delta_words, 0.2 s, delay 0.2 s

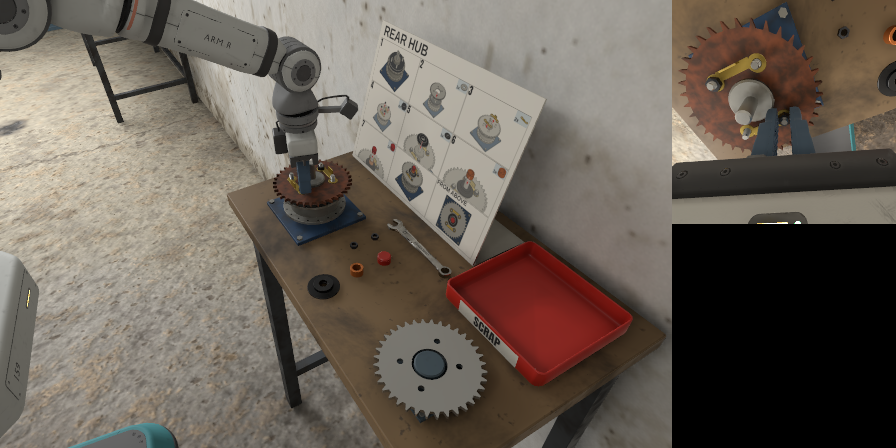R -80 508 715, 0 100 0, 17 0 -98, 12. Base. Camera 605, -3 65 76, 100 4 0

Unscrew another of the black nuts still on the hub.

R down 1 near 2 cw 18 open 15 B500500500
